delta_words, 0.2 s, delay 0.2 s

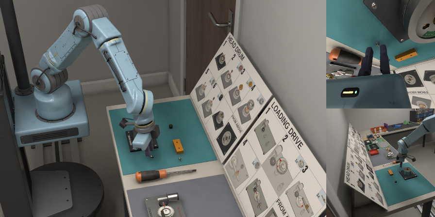R -65 1170 1340, 14 99 -4, 32 -1 95, 18. Base. Camera 2006, -1 60 80, 100 2 0

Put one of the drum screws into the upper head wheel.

R left 4 down 9 away 1 tipaway 0 B500500500
